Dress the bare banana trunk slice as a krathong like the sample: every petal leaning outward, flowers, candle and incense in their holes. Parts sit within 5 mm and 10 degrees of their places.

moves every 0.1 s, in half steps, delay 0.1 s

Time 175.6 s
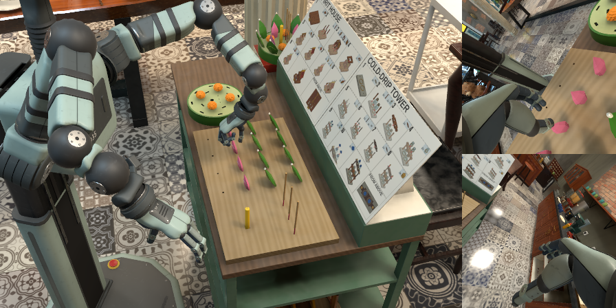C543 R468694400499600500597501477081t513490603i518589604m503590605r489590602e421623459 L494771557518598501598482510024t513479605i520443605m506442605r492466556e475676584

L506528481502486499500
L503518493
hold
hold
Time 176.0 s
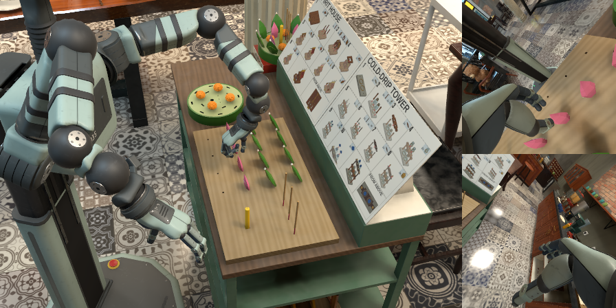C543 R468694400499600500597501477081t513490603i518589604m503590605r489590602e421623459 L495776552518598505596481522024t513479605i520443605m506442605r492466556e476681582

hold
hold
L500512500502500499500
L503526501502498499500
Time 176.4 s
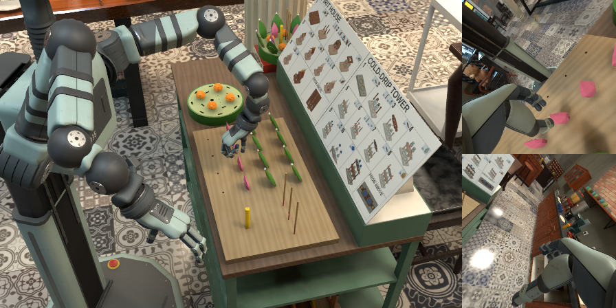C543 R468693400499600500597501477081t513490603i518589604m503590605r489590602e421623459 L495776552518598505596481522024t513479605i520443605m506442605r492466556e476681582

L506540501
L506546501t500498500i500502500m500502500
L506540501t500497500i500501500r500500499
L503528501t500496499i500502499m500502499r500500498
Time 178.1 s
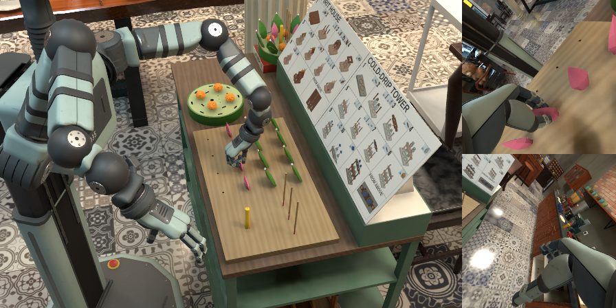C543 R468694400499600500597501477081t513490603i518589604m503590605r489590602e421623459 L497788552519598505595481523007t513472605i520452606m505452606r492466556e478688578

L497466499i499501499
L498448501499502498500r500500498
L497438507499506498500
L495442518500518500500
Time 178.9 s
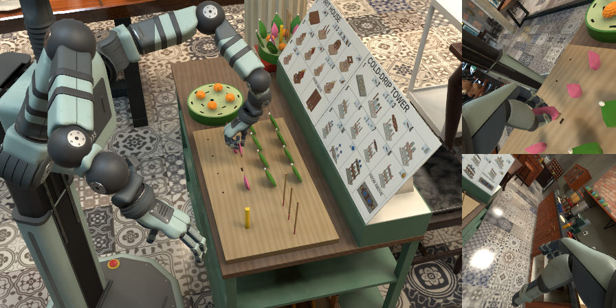C543 R468694400499600500597501477081t513490603i518589604m503590605r489590602e421623459 L497771559519598500598481499006t513471605i520451605m506453606r492466553e476675581

L493484549500538500500
L494488551502540499500
L494490551502540499500
L494490551500540500500t499497499
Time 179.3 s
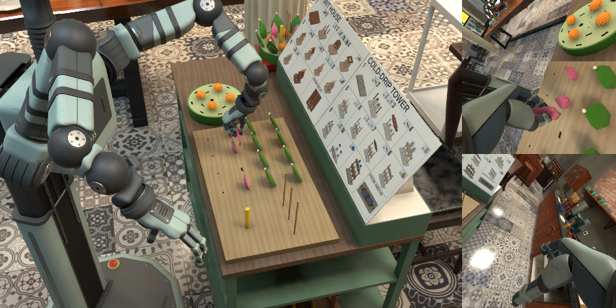C543 R468693400499600500597501477081t513490603i518589604m503590605r489590602e421623459 L496768569519598495594480472006t513471605i520451605m506453606r492466553e474670583

L494492551500540500500
L494494551500538500500
L494496551500538500500
L494498551502540499500
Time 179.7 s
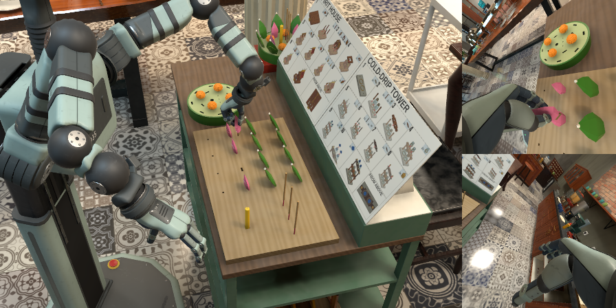C543 R468694400499600500597501477081t513490603i518589604m503590605r489590602e421623459 L495767580516598490582481447006t513471605i520452605m506453606r492466553e471667587

L494496551502540499500
L494496551500540500500
L494496551500538500500
L494496551502538499500e481496528
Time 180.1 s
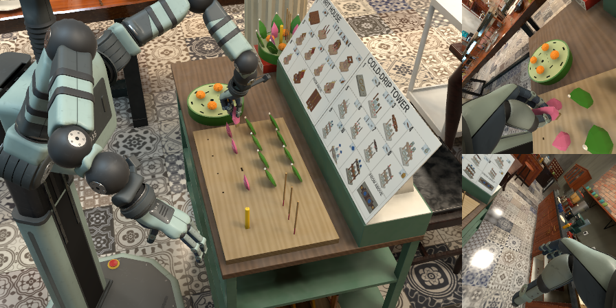C543 R468694400499600500597501477081t513490603i518589604m503590605r489590602e421623459 L494767591513598485563481425006t513471605i520452605m506453606r492466553e467664592

L494496551502538499500
L494496551500540500500
L495496549500540500500
L494496551500540500500
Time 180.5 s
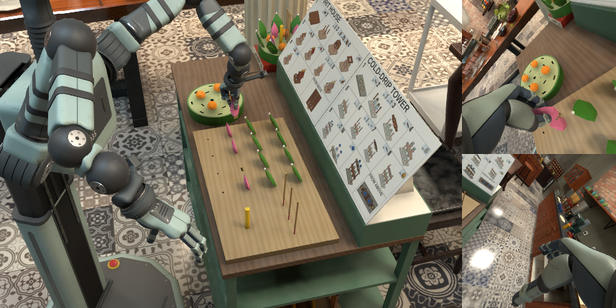C543 R468693400499600500597501477081t513490603i518589604m503590605r489590602e421623459 L493766600509598483543481412006t513471605i520452605m506453606r492466553e463663597

L493496549502538499500
L493496549502538499500
L495496549500540500500
L495496549500540500500
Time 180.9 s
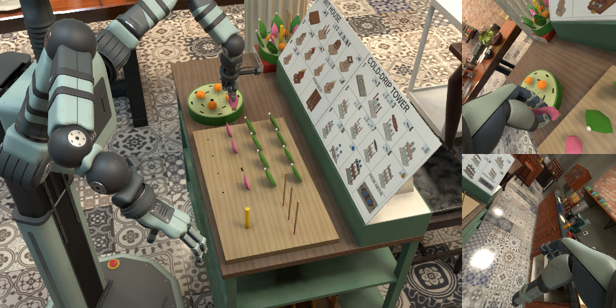C543 R468693400499600500597501477081t513490603i518589604m503590605r489590602e421623459 L492766612503598481513481403006t513471605i520452605m506453606r492466553e454662606

L495494549502540499500
L493494549502540499500
L493496549500540500500
L494498548500540500500
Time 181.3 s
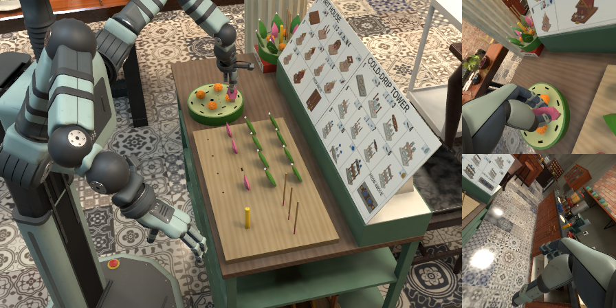C543 R468693400499600500597501477081t513490603i518589604m503590605r489590602e421623459 L491765621498598481488481403006t513471605i520452605m506453606r492466553e447662611

L494498548500538500500e482482503
L493500549502538499500e499474488
L495500549502540499500e507474483
L494504548500540500500e513488486
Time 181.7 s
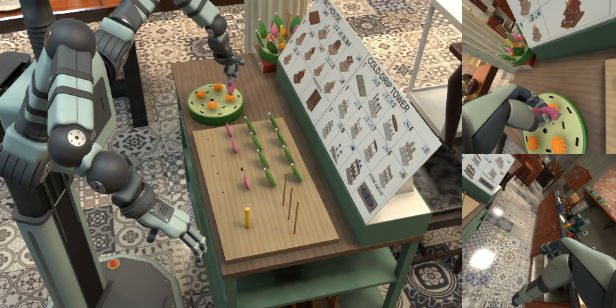C543 R468693400499600500597501477081t513490603i518589604m503590605r489590602e421623458 L490766633492598483458481411006t513471605i520452605m506453606r492466553e443657611

L494508548500540500500e515498490
L493512546500540500500e507514503
L495518542500540500500
L496526537499538498500
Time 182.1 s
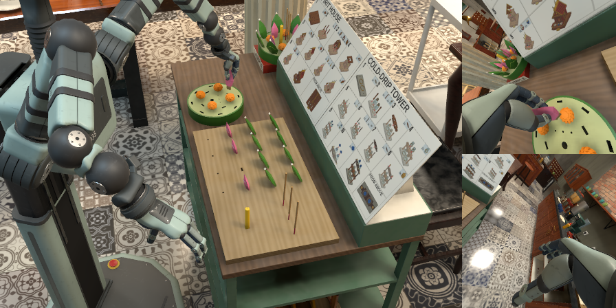C543 R468694400499600500597501477081t513490603i518589604m503590605r489590602e421623459 L489768643487598486437481425006t513471605i520452605m506453606r492466553e444657611

L494534531499536498500
L495536518502524499500
L496532508
L498518501
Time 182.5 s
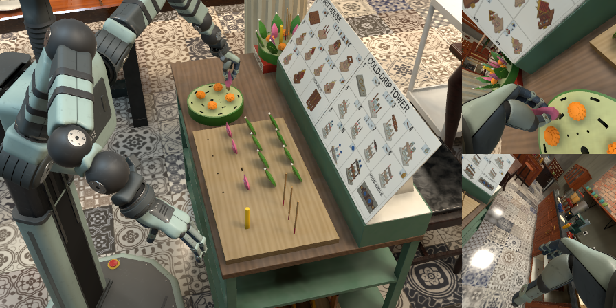C543 R468693400499600500597501477081t513490603i518589604m503590605r489590602e421623458 L488776650484598489420481443006t513471605i520452605m506453606r492466553e443667615

hold
L499498498
hold
hold
L497502499501506502500
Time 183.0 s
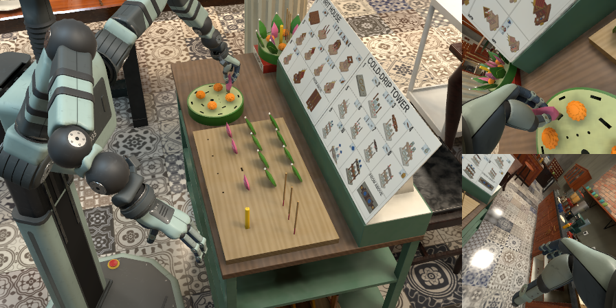C543 R468694400499600500597501477081t513490603i518589604m503590605r489590602e421623458 L488777650484598489420481443006t513471605i520452605m506453606r492466553e443668616

L499506498501512502500
L499506498501510502500
L498504497
L496504498
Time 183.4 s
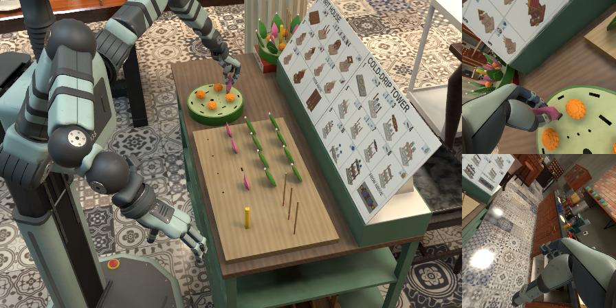C543 R468693400499600500597501477081t513490603i518589604m503590605r489590602e421623458 L489779650483598491417481447006t513471605i520452605m506453606r492466553e444669616

L496504498
L499504498
L499502498
hold
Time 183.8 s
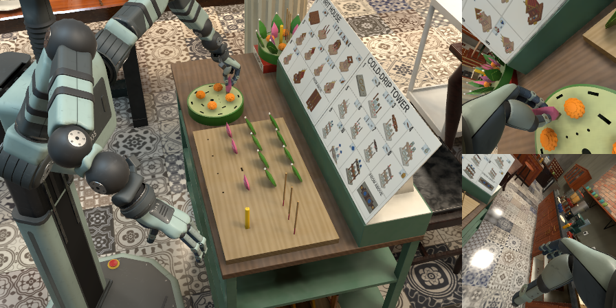C543 R468693400499600500597501477081t513490603i518589604m503590605r489590602e421623458 L488780650482598491417480448006t513471605i520452605m506453606r492466553e444670616

hold
L497502499
L497506499
L497508499
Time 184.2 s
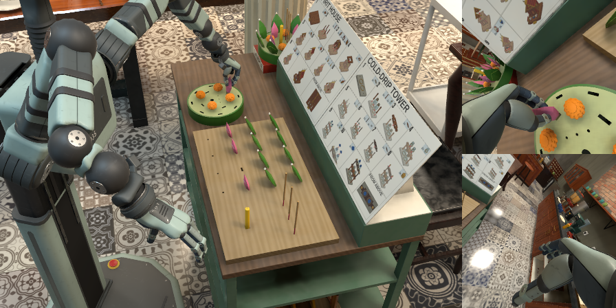C543 R468693400499600500597501477081t513490603i518589604m503590605r489590602e421623458 L489781650482598491417480448006t513471605i520452605m506453606r492466553e443671616

L498508497
L498506497
L496506498
L497504499
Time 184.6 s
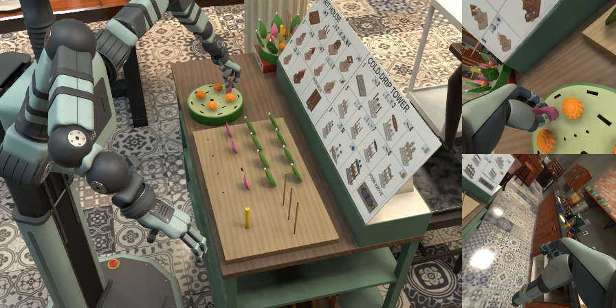C543 R468693400499600500597501477081t513490603i518589604m503590605r489590602e421623458 L489783650482598491417480448006t513471605i520452605m506453606r492466553e443673617

Lt500497499i500501500
Lt500499500m500501500
Lt500501500i500499500m500499500
hold
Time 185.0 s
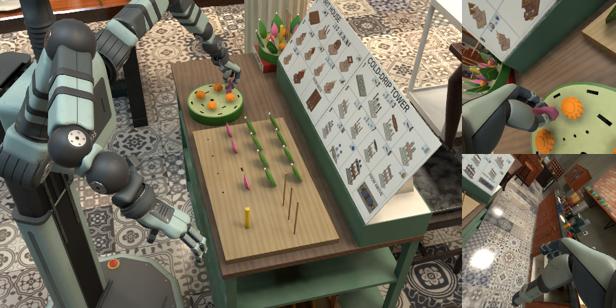C543 R468693400499600500597501477081t513490603i518589604m503590605r489590602e421623458 L489784650482598491417480448007t513471605i520452605m506453606r492466553e443674617

Lt500501500i500498500m500499500
Lt500501500m500498500
Lt500503500i500496500m500497500
Lt500506500i500493500m500492500r500500501
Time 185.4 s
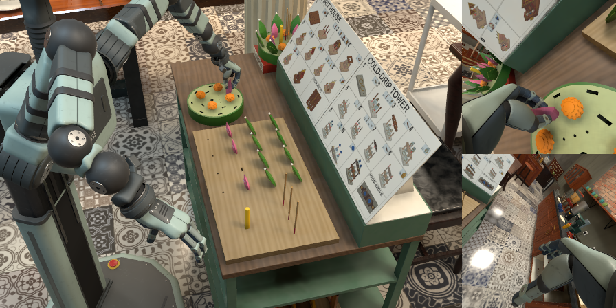C543 R468693400499600500597501477081t513490603i518589604m503590605r489590602e421623458 L489783650482598491417480448010t513473605i520450605m506451606r492466553e443674617

Lt500506500i500493500m500492500r500500502
Lm500494499
hold
Lr500500501
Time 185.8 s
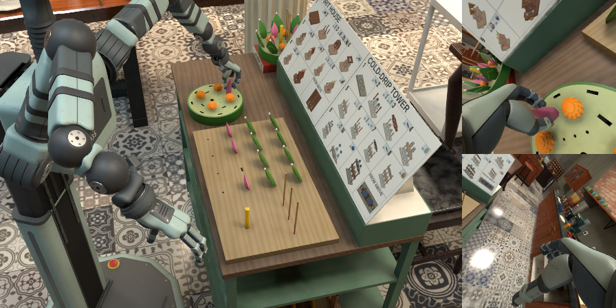C543 R468693400499600500597501477081t513490603i518589604m503590605r489590602e421623458 L489783650482598491417480448023t513478605i520443605m506443605r492466555e443674617

L497496499
L500478500
L504458499
L508440487
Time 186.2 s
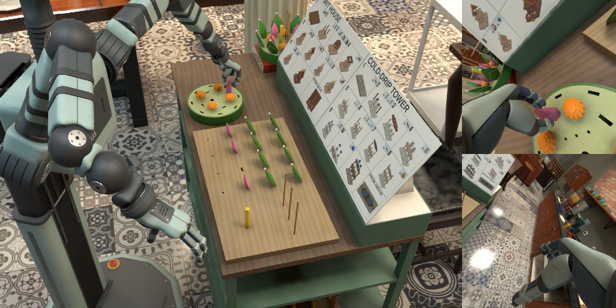C543 R468693400499600500597501477081t513490603i518589604m503590605r489590602e421623458 L489781650483598491417481448024t513479605i520442605m506443605r492466555e443672617

L509434467501502497500
L508448434503506493500
L504470404504508492500e503450476
L503488388504508492500e505466479
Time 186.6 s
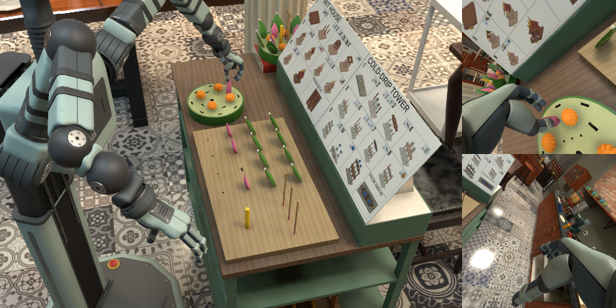C543 R468694400499600500597501477081t513490603i518589604m503590605r489590602e421623458 L491770638486599493415485450024t513479605i520442605m506443605r492466555e445658611

L505494387506510491500
L505498387505510489500
L505500387503510491500
L505502387503508491500
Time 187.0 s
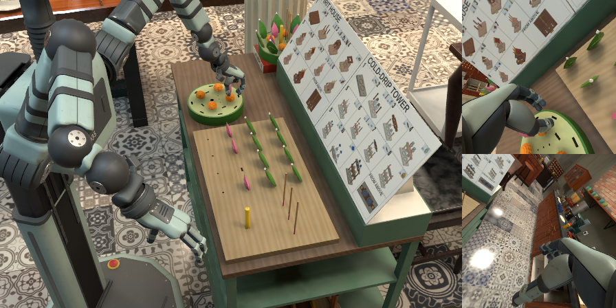C543 R468693400499600500597501477081t513490603i518589604m503590605r489590602e421623459 L493769614492600498411492456024t513479605i520442605m506443605r492466555e448654606

L505500387503508491500e529508482
L505500387503508491500e535514481
L506500389503510491500e544518472
L506500389503510491500
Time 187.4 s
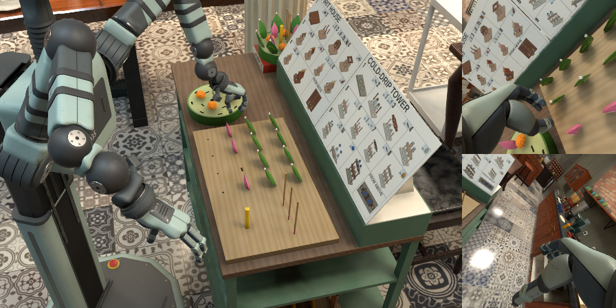C543 R468693400499600500597501477081t513490603i518589604m503590605r489590602e421623459 L495770594498600501408499460024t513479605i520442605m506443605r492466555e453655603

L506500389503508491500
L505500387503508491500
L505500385503510491500
L505500385502510489500
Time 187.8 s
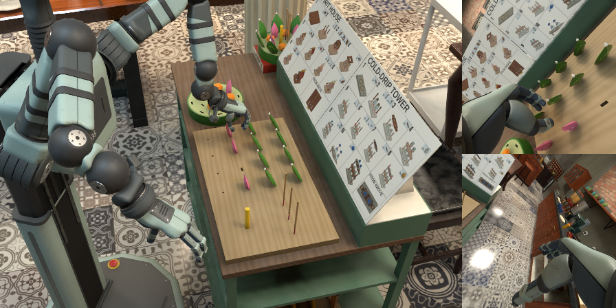C543 R468693400499600500597501477081t513490603i518589604m503590605r489590602e421623459 L497770571505600503406506467024t513479605i520442605m506443605r492466555e467659589

L505502387502508489500
L505504387502508489500
L506506389502508489500
L505510402500508490500
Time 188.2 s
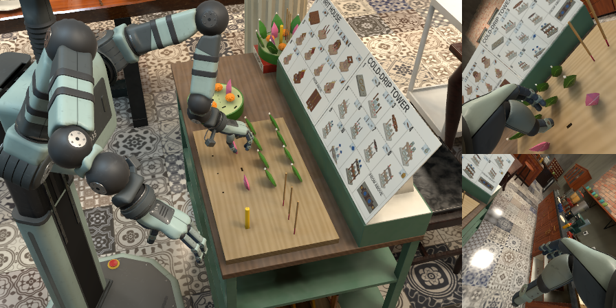C543 R468694400499600500597501477081t513490603i518589604m503590605r489590602e421623459 L499771544514599505404515475024t513479605i520442605m506443605r492466555e480667551

L504516417502506492500
L501522446501504494500
L499524471
L500516490
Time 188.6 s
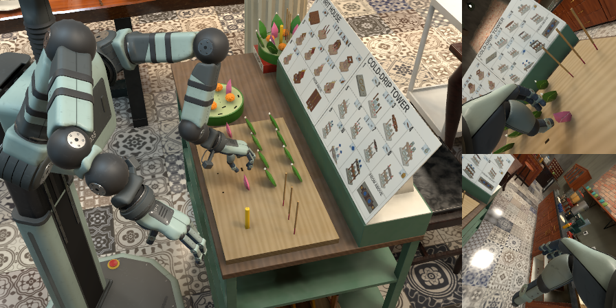C543 R468694400499600501597501477081t513490603i518589604m503590605r489590602e421623459 L500775531518598505404519478024t513479605i520442605m506443605r492466555e480674536

hold
hold
hold
hold
hold
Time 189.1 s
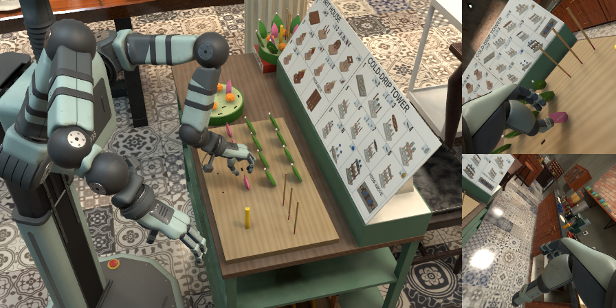C543 R468694400499600501597501477081t513490603i518589604m503590605r489590602e421623459 L500776531518598505404519478024t513479605i520442605m506443605r492466555e480675536

L497498502
L498498504
hold
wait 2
L498512501
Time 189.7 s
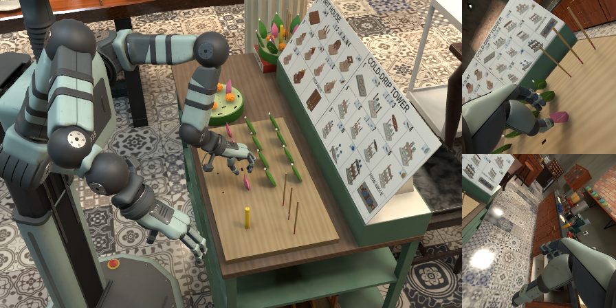C543 R468694400499600501597501477081t513490603i518589604m503590605r489590602e421623459 L500776531518598505404519478024t513479605i520442605m506443605r492466555e480675536

L502528503499500498500
L507540503e507542507
L507546503t500497500i500502500m499501500
L505540504t500496499i500501500
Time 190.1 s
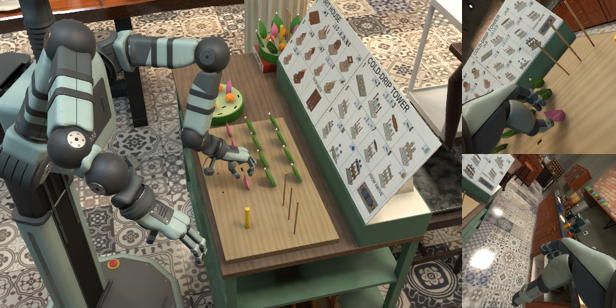C543 R468694400499600501597501477081t513490603i518589604m503590605r489590602e421623459 L502782531519598504404520478024t513479605i520442605m506443605r492466555e481682537

L502530503t500496499i500501500r500500499
L500516500t500499500i500502500m500502500r500500501
Lt500498500i500501500m500501500r500500499
Lr500500499
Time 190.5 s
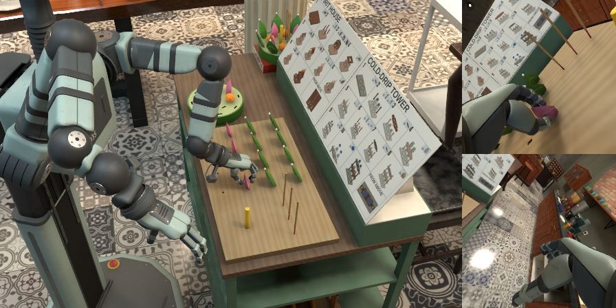C543 R468694400499600501597501477081t513490603i518589604m503590605r489590602e421623459 L503788532519598504404520478019t513475604i520444605m505444605r492466555e481685537

L498498501t500499500i500503500m500502500r500500501
Lt500496500i500505500m500504500r500500501
Lm500504500
Lt500496500i500505500m500505500
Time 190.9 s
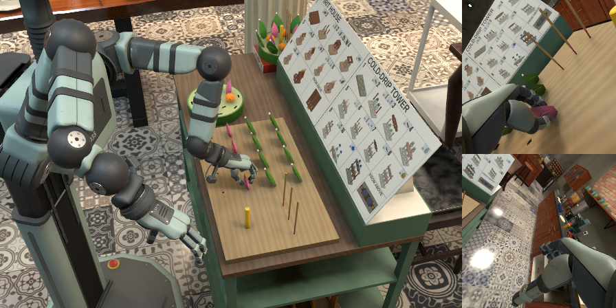C543 R468694400499600501597501477081t513490603i518589604m503590605r489590602e421623459 L503788532519598504404520478013t513473604i520448605m505447605r492466556e481685537

Lt500499500m500505500
Lt500501500i500500499m500502500
Lt500496499i500501499m500500499r500500499
Lr500500498
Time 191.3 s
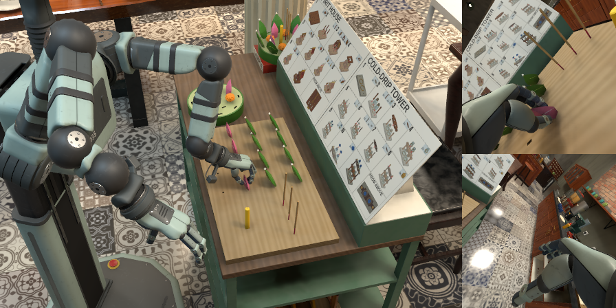C543 R468694400499600501597501477081t513490603i518589604m503590605r489590602e421623459 L503788532519598504404520478011t513473605i520450605m505450605r492466556e481685537

L498496501t500495499i500502500
L498484501m500501500r500500498
L498466501i500503500
L497444502
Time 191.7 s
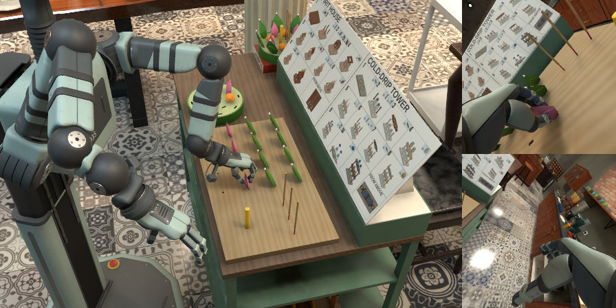C543 R468694400499600501597501477081t513490603i518589604m503590605r489590602e421623459 L503785532519598504404520478010t513471605i520450606m505449605r492466553e481682537

L496428505500496500500
L500424517500484500500
L502430530500470500500e486434500
L505442545500462500500e483440497
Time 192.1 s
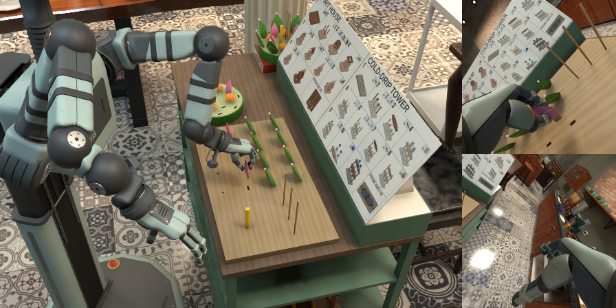C543 R468694400499600501597501477081t513490603i518589604m503590605r489590602e421623459 L503770535518598506407519467009t512472605i520450606m505449605r492466553e479669539

L504450555500460500500
L504462565500460500500
L504472573500462500500
L504482575501462502500e494476526
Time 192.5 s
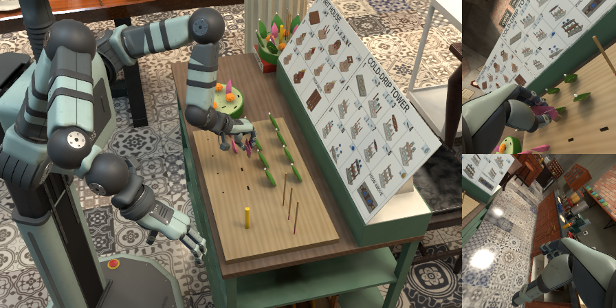C543 R468694400499600501597501477081t513490603i518589604m503590605r489590602e421623459 L504762546517598510419519445009t512471605i520451606m505449605r492466553e477661542

L501488575501460502500e495482521
L500492573502460499500e499490527
L498494574502462499500
L496496576500462500500t502497499i499502499
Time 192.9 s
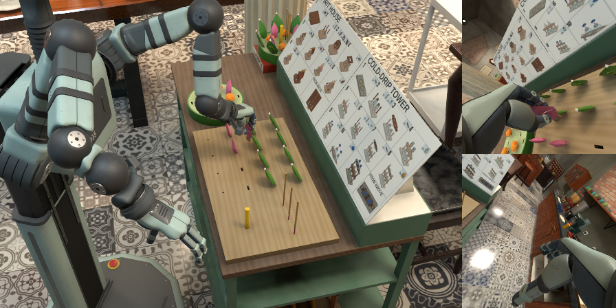C543 R468694400499600501597501477081t513490603i518589604m503590605r489590602e421623459 L504760564512598515440520422009t512471605i520451606m505449605r492466553e476657550

L494496575500462500500
L489496576500462500500
L488494574502460499500
L485494573502460499500
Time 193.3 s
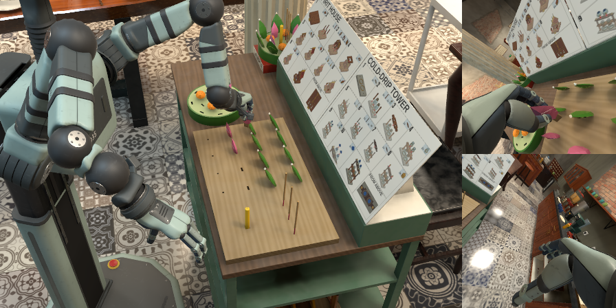C543 R468694400499600500597501477081t513490603i518589604m503590605r489590602e421623459 L502759580508598518464519409009t513471604i520450605m505449605r492466553e476657559

L484496572500462500500
L481496571500462500500
L478496574501460502500
L475496573501460502500
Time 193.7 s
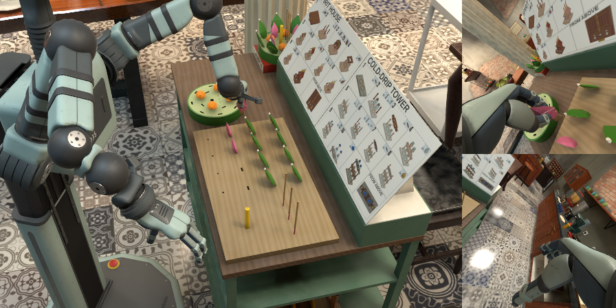C543 R468694400499600501597501477081t513490603i518589604m503590605r489590602e421623459 L499759594503598519488519403009t514471604i520451605m505449605r492466553e475657566

L474496571500462500500
L471498571502462499500t499497499
L470502569502462499500
L469510568500462500500
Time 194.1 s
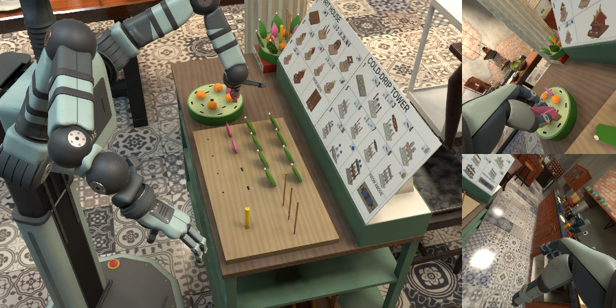C543 R468693400499600500597501477081t513490603i518589604m503590605r489590602e421623459 L494759609497598520516520403009t513471604i520451605m505449605r492466553e473659575

L471518567500462500500
L470530562500462500500
L472542554500462500500
L477554540502464499500
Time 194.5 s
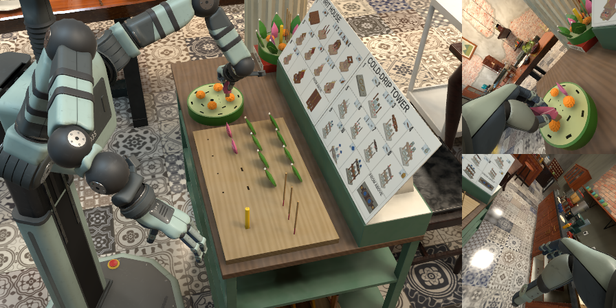C543 R468693400499600500597501477081t513490603i518589604m503590605r489590602e421623459 L487764622492598518542519411009t513471604i520451605m505449605r492466553e472665583

L485560527502470499500
L492552513500484500500
L495538503
L496520498
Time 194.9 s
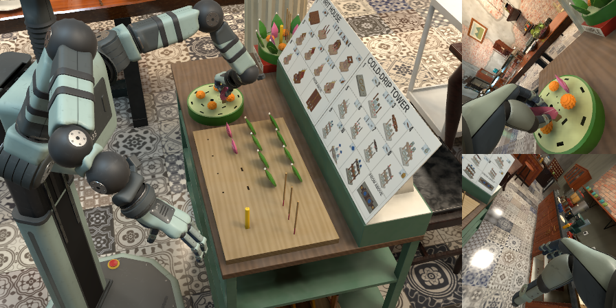C543 R468693400499600500597501477081t513490603i518589604m503590605r489590602e421623459 L485776628489598516557520420009t513471604i520451605m505449605r492466553e475677585

hold
hold
hold
hold
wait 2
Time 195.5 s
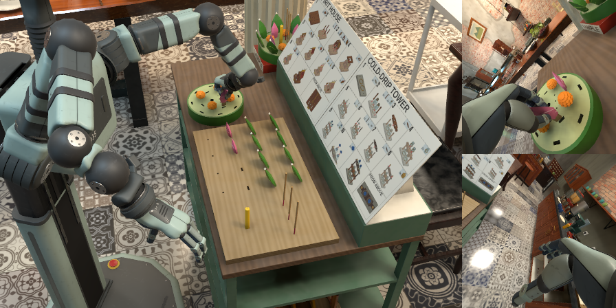C543 R468693400499600500597501477081t513490603i518589604m503590605r489590602e421623459 L485777628489598516557519420009t513471604i520451605m505449605r492466553e475680584

L498496497
hold
hold
hold
L499500498503492501500
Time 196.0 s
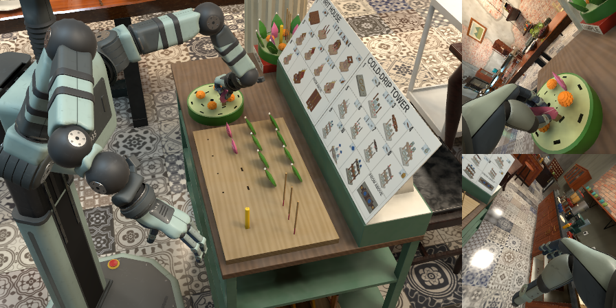C543 R468693400499600500597501477081t513490603i518589604m503590605r489590602e421623459 L485777627489598516557519420009t513471604i520451605m505449605r492466553e475680584

L499502498506486501500
L501504497508482502500
L499504496508482502500
L498502497
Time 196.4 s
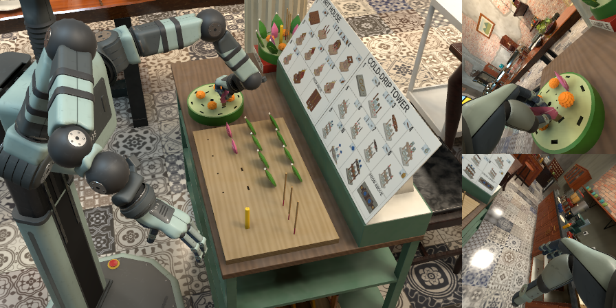C543 R468693400499600500597501477081t513490603i518589604m503590605r489590602e421623459 L485778627486597519564523427009t513471604i520451605m505449605r492466553e477683582

hold
hold
hold
hold
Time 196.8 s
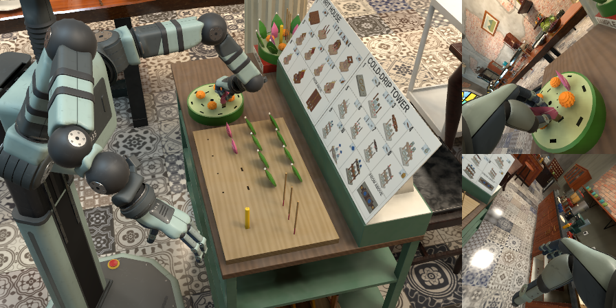C543 R468693400499600500597501477081t513490603i518589604m503590605r489590602e421623459 L485778627486597520566524429009t513471604i520451605m505449605r492466553e477685581

hold
L497498499
L497500499
L497502499
L497504499
L496504498
L496504498
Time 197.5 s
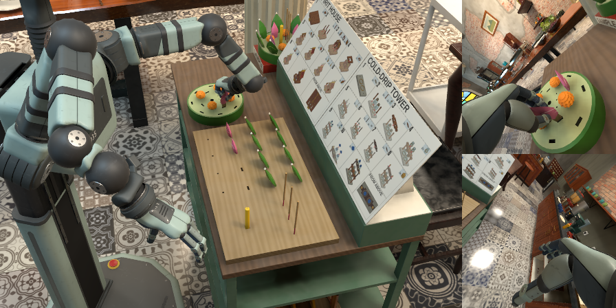C543 R468693400499600500597501477081t513490603i518589604m503590605r489590602e421623459 L485779627486597520566524429009t513471604i520451605m505449605r492466553e477686581

L499502498
L499500498
hold
hold
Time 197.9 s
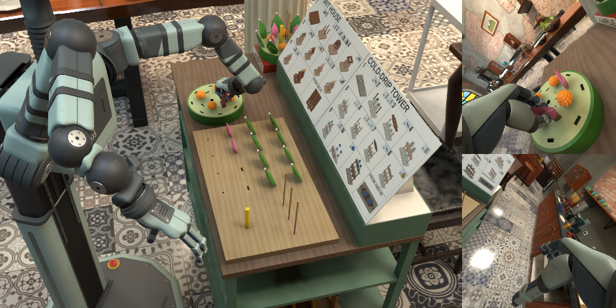C543 R468693400499600500597501477081t513490603i518589604m503590605r489590602e421623459 L485780627486597520566524429009t513471604i520451605m505449605r492466553e477687580

L497502499
L497506499m500502499
L497508499
L496508498
L496508498
